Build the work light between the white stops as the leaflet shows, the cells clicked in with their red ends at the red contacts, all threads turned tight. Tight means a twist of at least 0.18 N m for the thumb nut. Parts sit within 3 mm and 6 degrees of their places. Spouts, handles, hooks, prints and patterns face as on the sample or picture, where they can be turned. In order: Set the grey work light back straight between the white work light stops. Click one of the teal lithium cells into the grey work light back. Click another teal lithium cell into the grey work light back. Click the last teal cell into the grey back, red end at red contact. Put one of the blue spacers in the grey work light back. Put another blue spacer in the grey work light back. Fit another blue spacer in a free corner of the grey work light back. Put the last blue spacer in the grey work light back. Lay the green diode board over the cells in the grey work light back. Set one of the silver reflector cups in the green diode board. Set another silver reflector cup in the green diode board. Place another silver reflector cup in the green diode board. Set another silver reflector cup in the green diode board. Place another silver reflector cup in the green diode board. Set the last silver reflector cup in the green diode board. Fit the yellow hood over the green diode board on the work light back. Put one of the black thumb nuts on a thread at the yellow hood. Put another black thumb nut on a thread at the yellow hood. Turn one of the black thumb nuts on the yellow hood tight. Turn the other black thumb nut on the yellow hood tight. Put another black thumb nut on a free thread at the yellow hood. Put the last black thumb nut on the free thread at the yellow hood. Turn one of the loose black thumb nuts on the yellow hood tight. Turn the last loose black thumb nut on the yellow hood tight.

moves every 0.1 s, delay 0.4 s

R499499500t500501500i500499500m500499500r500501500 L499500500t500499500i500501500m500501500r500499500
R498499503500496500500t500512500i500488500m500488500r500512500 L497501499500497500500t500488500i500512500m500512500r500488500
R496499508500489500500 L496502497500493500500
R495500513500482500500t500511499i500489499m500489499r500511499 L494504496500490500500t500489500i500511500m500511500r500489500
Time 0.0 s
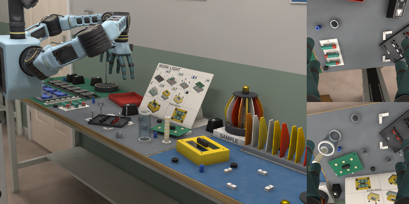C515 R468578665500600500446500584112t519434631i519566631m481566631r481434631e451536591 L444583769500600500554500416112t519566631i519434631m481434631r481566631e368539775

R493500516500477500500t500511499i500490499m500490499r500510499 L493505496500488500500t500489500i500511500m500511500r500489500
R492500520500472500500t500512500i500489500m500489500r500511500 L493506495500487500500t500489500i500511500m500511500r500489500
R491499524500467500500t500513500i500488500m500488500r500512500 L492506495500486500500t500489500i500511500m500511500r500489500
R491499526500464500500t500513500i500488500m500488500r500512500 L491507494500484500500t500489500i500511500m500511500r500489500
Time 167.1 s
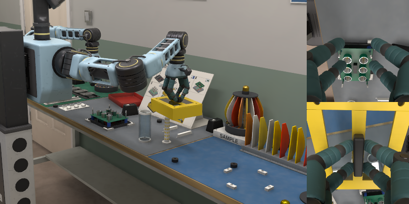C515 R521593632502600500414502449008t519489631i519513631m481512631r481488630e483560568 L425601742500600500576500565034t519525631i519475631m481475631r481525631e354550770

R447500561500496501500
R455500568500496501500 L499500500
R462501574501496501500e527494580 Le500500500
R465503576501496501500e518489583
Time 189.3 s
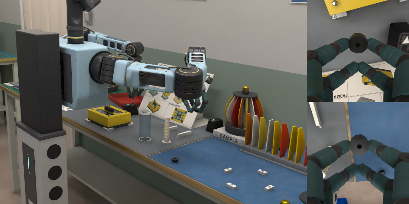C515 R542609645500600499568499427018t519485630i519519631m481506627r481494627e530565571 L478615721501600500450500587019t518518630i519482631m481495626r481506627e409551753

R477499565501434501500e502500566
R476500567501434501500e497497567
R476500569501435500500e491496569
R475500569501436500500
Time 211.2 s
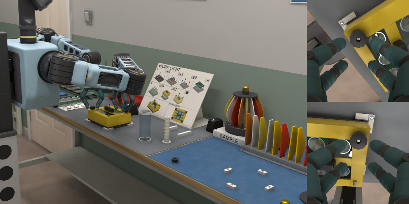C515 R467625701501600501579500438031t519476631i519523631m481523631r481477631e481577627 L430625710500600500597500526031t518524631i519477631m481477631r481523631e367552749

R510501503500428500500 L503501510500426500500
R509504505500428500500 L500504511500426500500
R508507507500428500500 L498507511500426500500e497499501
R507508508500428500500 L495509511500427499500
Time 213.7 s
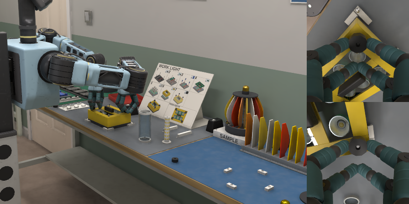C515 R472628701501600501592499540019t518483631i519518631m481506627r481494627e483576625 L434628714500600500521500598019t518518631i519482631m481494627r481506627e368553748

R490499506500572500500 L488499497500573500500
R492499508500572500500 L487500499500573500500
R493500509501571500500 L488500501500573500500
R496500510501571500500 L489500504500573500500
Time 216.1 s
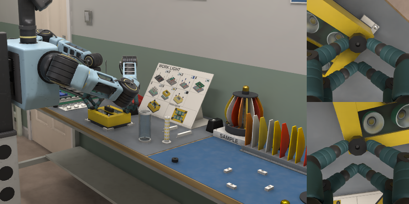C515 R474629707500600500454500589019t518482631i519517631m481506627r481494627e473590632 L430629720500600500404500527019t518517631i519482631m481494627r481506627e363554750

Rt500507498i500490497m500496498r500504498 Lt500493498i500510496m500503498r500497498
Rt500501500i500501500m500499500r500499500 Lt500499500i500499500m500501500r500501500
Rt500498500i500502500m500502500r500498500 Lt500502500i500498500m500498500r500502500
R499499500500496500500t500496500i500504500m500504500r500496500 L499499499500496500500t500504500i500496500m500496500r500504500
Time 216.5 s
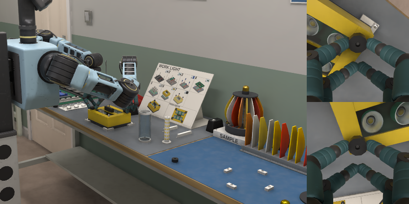C515 R474629707501600500457500590019t518482631i519517631m481506627r481494627e472590632 L431629720500600500405500530019t518517631i519482631m481494627r481506627e363555750

R497497502500478501500t500494499i500506499m500511501r500490501 L496497499500477499500t500506500i500495500m500490502r500509502
R495493505500456501500i500505500m500513502r500488502 L492493499500455499500t500506500i500497500m500488503r500511503
R492490506500440501500t500499500i500502500m500512503r500489503 L489490498500438499500t500502500m500489503r500511503e490495502
R490490505500432500500r500493502 L488490496499430500500m500492502r500508502e491492501
R489493504500430500500m500505501r500495501 L488493494499427500500m500495501r500505501
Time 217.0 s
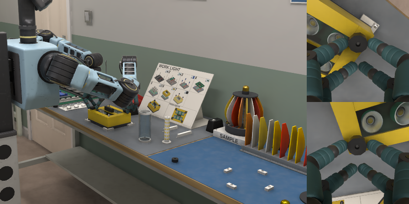C515 R474628707501600500454500589026t518479631i519520631m481509628r481491628e472590632 L431628720500600501404500527026t518521631i519479631m481491627r481509627e363555750

R489496502500429500500m500503501r500497501 L490496493500427500500t500499500m500497501r500503501
R489498499500429500500 L491498491500427500500m500498501
R489499497500429500500 L493499490500427500500
R490499495500429500500e503496497 L495499488500426500500r500501500e503497499
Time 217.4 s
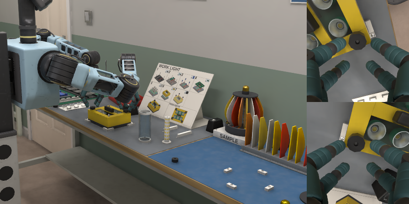C515 R471626709500600500410500543031t518476631i519524631m481521630r481479630e473586634 L427626719500600500408500462032t518524631i519477631m481479630r481521630e360553751

R490499493500428500500 L498500487500426500500e507496498
R492500491500428500500 L500500487500426500500e508496498
R493500489500429501500 L503500488500427500500e510497497
R495499488500429501500 L505499489500427500500
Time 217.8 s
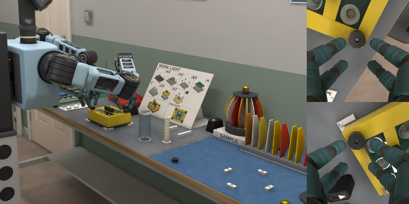C515 R468625710500600500407500464031t518476631i519524631m481523631r481477631e474583634 L425625716500600500466500406031t518524631i519477631m481477631r481523631e359552751

R497499488500429500500 L507499490500427500500
R499499488500429500500 L508499491500426500500
R501500487500429500500 L509500493500426500500
R504499488500429500500 L510500496500426500500e512497496
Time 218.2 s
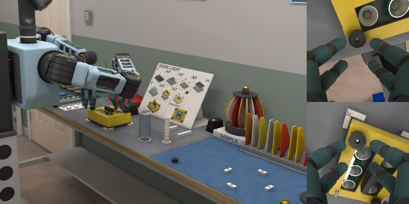C515 R465625707500600500461500408031t518476631i519524631m481524631r481476631e476582632 L425625713500600500546500411031t518524631i519477631m481477631r481524631e361551750

R506499489500428500500 L511500498500427499500e510494496
R508499491500428500500 L511499500500427499500
R509500493499428500500 L511499502500427499500
R510500495500429500500 L509499505500427500500
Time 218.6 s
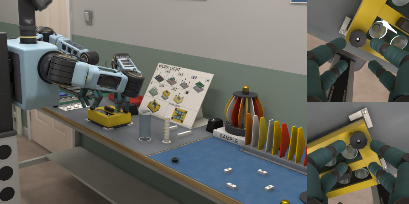C515 R465625703500600500540500408031t518476631i519523631m481524631r481476631e479580629 L428625710500600500597500475031t518524631i519477631m481477631r481524631e365551749

R511500497499429500500 L508499507500426500500
R511499499500429500500 L506500509500426500500
R511499502500429500500 L504500510500427500500e501497499
R509503504500428501500 L501503511500427500500e498496500
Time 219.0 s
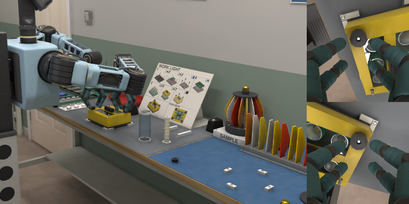C515 R468625701500600500594500466031t518476631i519523631m481524631r481476631e482577626 L432625711500600500584500554031t518524631i519477631m481477631r481524631e368549748

R509505506500428500500 L499505511500427500500e498497500
R507508507500428500500 L497508511500426500500
R505508508500432500500 L496508509500430500500
R503506506500451500500 L496506506500450500500
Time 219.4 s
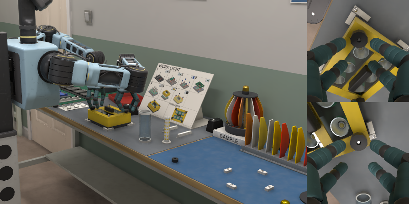C515 R472625701500600500590500544031t518476631i519523631m481524631r481476631e483575625 L434625714500600500517500599031t518524631i519477631m481477631r481524631e368549748

L497503503500472500500
hold
hold
R499499499500499500500
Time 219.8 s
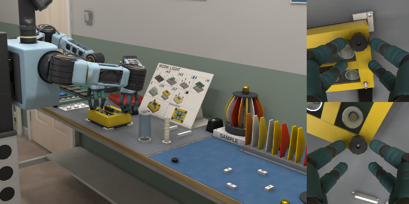C515 R474628704500600500533500595031t518476631i519523631m481524631r481476631e482573627 L433628718500600500441500580031t518524631i519477631m481477631r481524631e367549748

hold
hold
R500500499t500505500i500491500m500495500r500505500 Lt500495500i500505500m500505500r500495500
R500500500 L499500500
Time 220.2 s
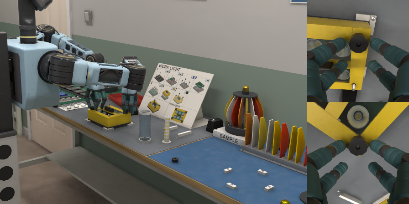C515 R474628704500600500518500598031t518476631i519523631m481524631r481476631e482573628 L433628718500600500428500570031t518524631i519477631m481477631r481524631e367549748

Rt500505500i500496500m500495500r500505500 Lt500495500i500505500m500506500r500495500
R500500499500504500500t500505500i500501500m500495500r500505500 L500500499500504500500t501500500i500505500m500505500r500495500
R498500495500523500500t500502500i500498500m500499500r500501500 L502500496500523500500t500501500i500501500m500505500r500495500
R497500492501544500500t500506498i500490497m500493497r500507497 L503500493500545500500t500497499i500505499m500504499r500497499
R495500491500561500500t500510495i500482493m500486494r500514494e502509493 L503500490500562500500t500491497i500511496m500510496r500491496e507502498
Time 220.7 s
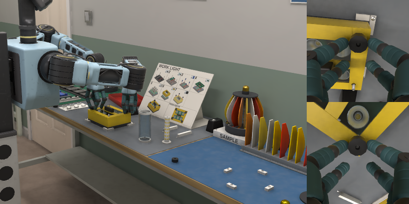C515 R474629705500600500517500598022t518480631i519518631m481520631r481480631e481573628 L432628718500600500428500570023t518520631i519480631m481481631r481520631e366549748

R492500491500568500500t500513494i500478491m500482492r500518492 L502500489500570499500t500487495i500519492m500516492r500485493e508501497
R490500492500571500500m500487495r500513495 L500500488500573499500t500487495i500521491m500515492r500485493
R489499494500571499500t500513496 L498499487500573499500m500510495
R488500496500571500500 L495499488501573500500r500492497
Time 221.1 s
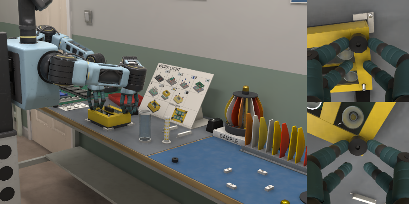C515 R474629703500600500545500589020t518482631i519518631m481515630r481485630e482574627 L433629717500600500452500588022t519519631i519481632m481486631r481515631e367549748

R487499498500571500500 L493499489501573500500m500507497
R488500500500572500500 L491499490501573500500
R488500502500572500500 L490499492500573500500e497500501
R489500505500572500500 L489500494500573500500
